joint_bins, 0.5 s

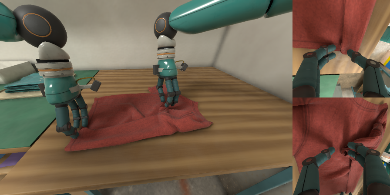R joints 84 33 -81 67 96 -87 -146, 488 -114 35, -25 -5 -97, -93 -26 26, 32, tips 0 -25 146, 12 24 147, -12 24 146. L joints 80 53 -85 100 -87 77 -108, 395 168 27, -21 1 -98, -96 -17 21, 28, tips 0 23 145, 12 -21 146, -12 -22 147. Torso joints 482. Base. Head -6 34. Camera 196 -9 255, 82 -8 -57, -10 -100 0

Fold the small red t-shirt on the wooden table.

137 143 127 146 121 141 134 65 128 128 128 128 128 128 128 128 128 139 135 133 134 121 128 115 57 128 128 128 128 128 128 128 128 128 128 128 128 128 128 128
